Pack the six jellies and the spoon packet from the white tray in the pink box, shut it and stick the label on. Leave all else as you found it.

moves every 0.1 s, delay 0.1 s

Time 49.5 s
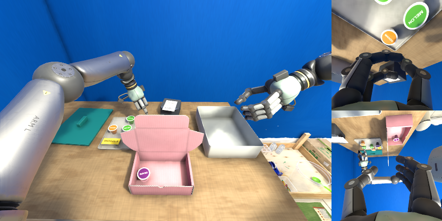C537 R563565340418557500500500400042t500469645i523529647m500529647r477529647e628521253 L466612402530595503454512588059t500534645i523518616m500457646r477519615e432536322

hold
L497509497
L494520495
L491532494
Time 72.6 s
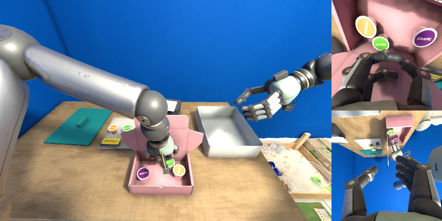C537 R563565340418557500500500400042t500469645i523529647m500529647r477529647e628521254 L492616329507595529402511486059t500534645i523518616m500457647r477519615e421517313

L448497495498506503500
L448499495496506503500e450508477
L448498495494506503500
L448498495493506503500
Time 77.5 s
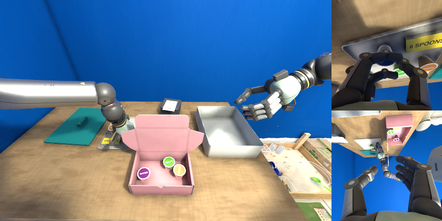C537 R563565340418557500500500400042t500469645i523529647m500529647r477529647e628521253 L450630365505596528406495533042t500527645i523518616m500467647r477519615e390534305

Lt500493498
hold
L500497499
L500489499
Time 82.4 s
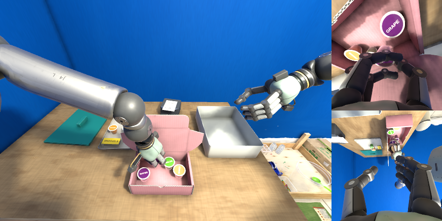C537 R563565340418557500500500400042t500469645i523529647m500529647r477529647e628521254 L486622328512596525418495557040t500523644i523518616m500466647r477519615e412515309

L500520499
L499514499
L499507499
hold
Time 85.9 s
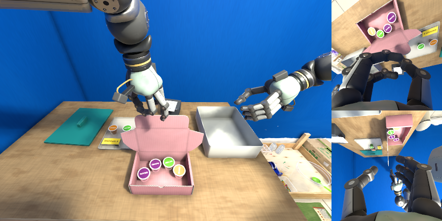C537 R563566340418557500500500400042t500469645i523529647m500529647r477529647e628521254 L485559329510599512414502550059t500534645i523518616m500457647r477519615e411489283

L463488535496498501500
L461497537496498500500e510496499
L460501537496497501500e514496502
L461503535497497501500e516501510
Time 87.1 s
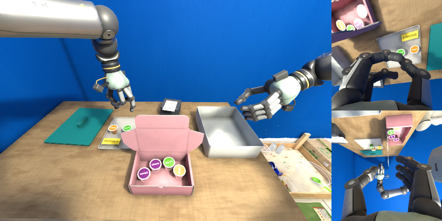C537 R563565340418557500500500400042t500469645i523529647m500529647r477529647e628521253 L454581359508599492408510539059t500534645i523518616m500457647r477519615e413500296

L502550497497497500500e492533523
L501547497497498500500
L500535498498499500500
L501523498499499500500
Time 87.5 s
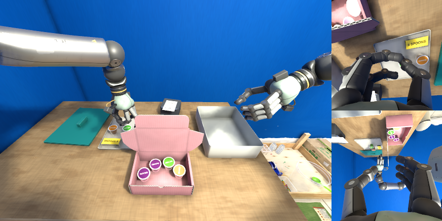C537 R563565340418557500500500400042t500469645i523529647m500529647r477529647e628521253 L455603358507599487407511535059t500534645i523518616m500457647r477519615e409512305

L501510498
L500503498
hold
L499499499
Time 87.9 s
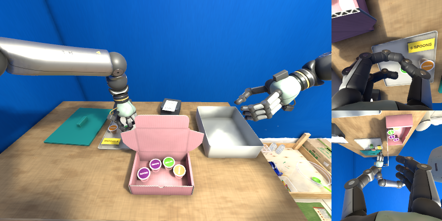C537 R563565340418557500500500400042t500469645i523529647m500529647r477529647e628521253 L456610358507599486407512534059t500534645i523518616m500457647r477519615e408516307

hold
R499494499e499496503 L499494499e503496502
R499486499e499488503 L499486499e503488502
R500478498e499481503 L500478499e503481502
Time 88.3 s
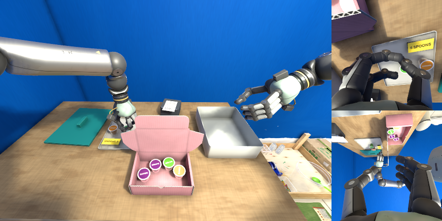C537 R563565340418557500500500400042t500469645i523529647m500529647r477529647e628522253 L455610358507599486407512534059t500534645i523518616m500457647r477519615e408516307

R500475498e498478503 L500474498e504478502
R499474499e498478503 L499474499e504478501
R499477499e498479503 L499477499e504480502
R499484499e499482503 L500484499e503483503
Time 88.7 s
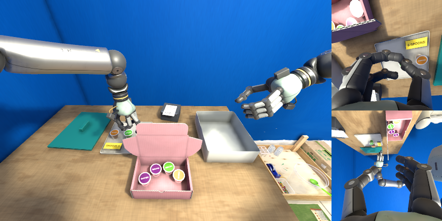C537 R563563340418557500500500400042t500469645i523529647m500529647r477529647e628522253 L455608358507599487407512534059t500534645i523518616m500457647r477519615e408516307

Re500489503 L500493499e502491504
Le502498503
hold
hold
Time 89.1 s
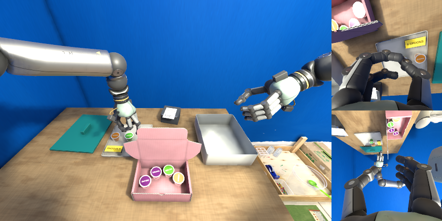C537 R563566340418557500500500400042t500469645i523529647m500529647r477529647e628521253 L456610358508599486407512534059t500534645i523518616m500457647r477519615e408516307

hold
L494502504e501507505
L487506510e500513508
L480512517499500499500
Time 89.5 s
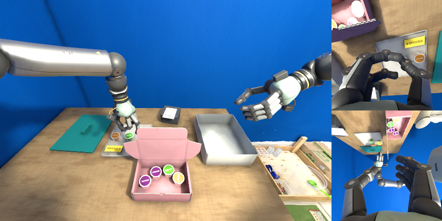C537 R563565340418557500500500400042t500469645i523529647m500529647r477529647e628521254 L454611360508599487407512534059t500534645i523518616m500457647r477519615e408517308

L474516523
L470517527500500500500
L469517528
L469518528e514524516
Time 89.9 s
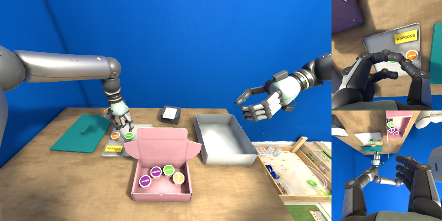C537 R563566340418557500500500400042t500469645i523529647m500529647r477529647e628521253 L443618370508599485407513534059t500534645i523518616m500457647r477519615e409523311

L469518528
L470518527
L474515524
L481511517
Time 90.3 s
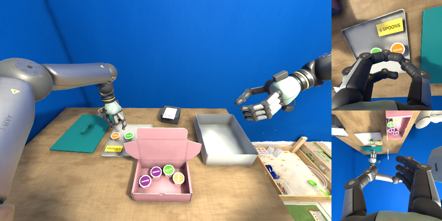C537 R563566340418557500500500400042t500469645i523529647m500529647r477529647e628521253 L430626382508599485407513534059t500534645i523518616m500457647r477519615e416533318

L488506510
L494502504
L498500500
hold
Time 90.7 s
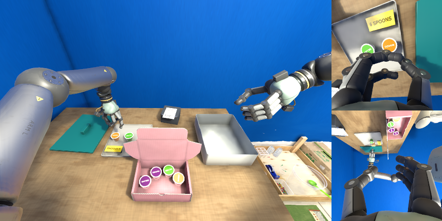C537 R563566340418557500500500400042t500469645i523529647m500529647r477529647e628521253 L425629387508599486407513534059t500534645i523518616m500457647r477519615e422539321

hold
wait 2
L499499497
hold
hold
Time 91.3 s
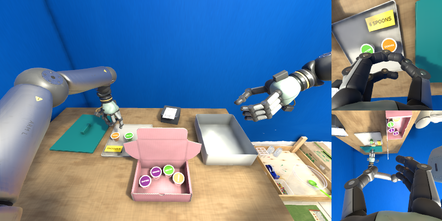C537 R563566340418557500500500400042t500469645i523529647m500529647r477529647e628521253 L425629387508599486407513534059t500534645i523518616m500457647r477519615e421539321

hold
L498509495
L496519492
L494529490e493522502
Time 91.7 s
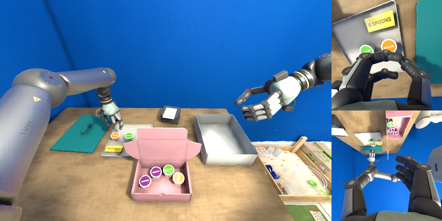C537 R563566340418557500500500400042t500469645i523529647m500529647r477529647e628521253 L424632386508599486407512534059t500534645i523518616m500457647r477519615e420539321

L494533491e493527502
L496531493
L498521497500500500500
L500509498
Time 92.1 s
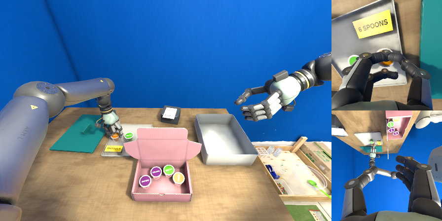C537 R563565340418557500500500400042t500469645i523529647m500529647r477529647e629521253 L423645383508599486407513534059t500534645i523518616m500457647r477519615e415547321

hold
hold
L500499498
Lt500494500m500506500
hold
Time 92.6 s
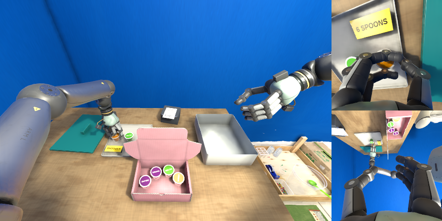C537 R563565340418557500500500400042t500469645i523529647m500529647r477529647e628521253 L423646384508599485407513534059t500534645i523518616m500457647r477519615e416549321

Lt500494500m500506500
Lt500495500m500505500
Lm500505500
Lm500505500
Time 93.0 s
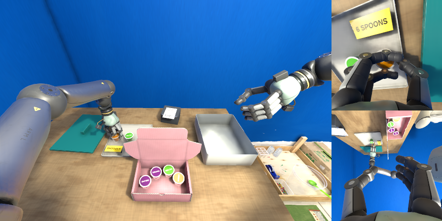C537 R563565340418557500500500400042t500469645i523529647m500529647r477529647e628521253 L423646383508599485407513534047t500528645i523518616m500464647r477519615e416549321

Lm500505500
Lt500498500m500505500
Lt500496499
Lt500495498
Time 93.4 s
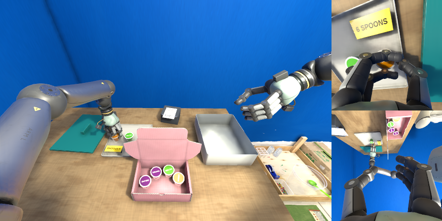C537 R563565340418557500500500400042t500469645i523529647m500529647r477529647e628521253 L423646383508599485407513534042t500527645i523518616m500467647r477519615e416549321

Lt500494498
Lt500494498
Lt500494499m500504499
L500497498
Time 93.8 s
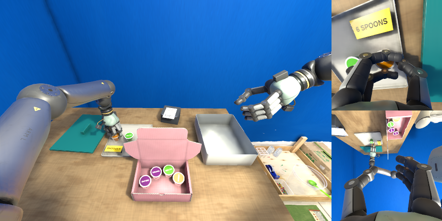C537 R563565340418557500500500400042t500469645i523529647m500529647r477529647e628521253 L423646383508599485407513534041t500525644i523518616m500467648r477519615e416549321

L500489498
L500478497
L500465492
L502458484500499500500
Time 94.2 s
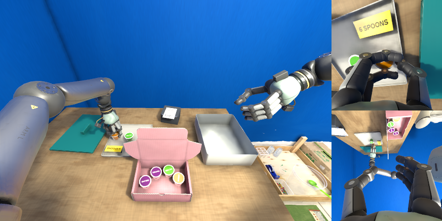C537 R563566340418557500500500400042t500469645i523529647m500529647r477529647e628521253 L423642383508599485407513534040t500524644i523518616m500466647r477519615e415546320

L505465468500498500500
L508476454500497500500
L510484447500497500500e455486471
L511487446499497499500e462490472
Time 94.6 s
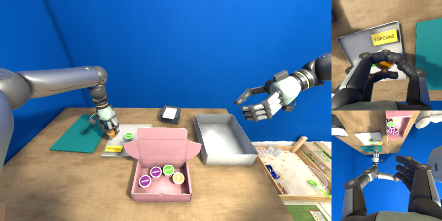C537 R563566340418557500500500400042t500469645i523529647m500529647r477529647e628521253 L425627372508599486406512531040t500524644i523518616m500466647r477519615e400535311

R500499499 L512488447499497499500
L512489448499496500500e472496475
L514489447499496500500e478494477
L517490447499497500500e482496480
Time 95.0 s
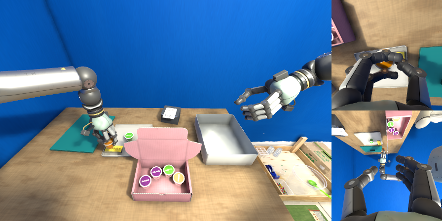C537 R563565340418557500500500400042t500469645i523529647m500529647r477529647e628521253 L430622349509599487404512527040t500524644i523518616m500466647r477519615e384532299

L523491450499497499500e488499486
L529493455499496499500e495499494
L537496461499496500500e505496504
L544499467499496500500e515493513
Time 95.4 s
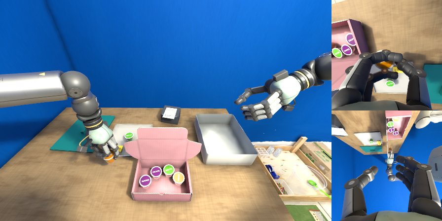C537 R563565340418557500500500400042t500469645i523529647m500529647r477529647e628521254 L440618328510599488403512521040t500524644i523518616m500466647r477519615e377531292

L549502475499496500500e525492522
L553503482499496499500e532491527
L554505487499497499500e539493530
L554506490500497499500
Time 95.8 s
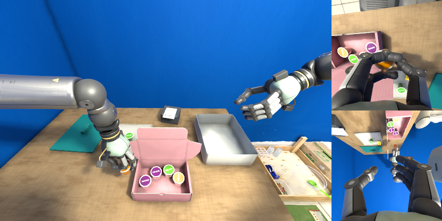C537 R563565340418557500500500400042t500469645i523529647m500529647r477529647e628521254 L460619317510599488402512515040t500524644i523518616m500466647r477519615e387528299

L554507492500496499500
L553506492500496499500
L552506492500497499500
L548506492500497499500
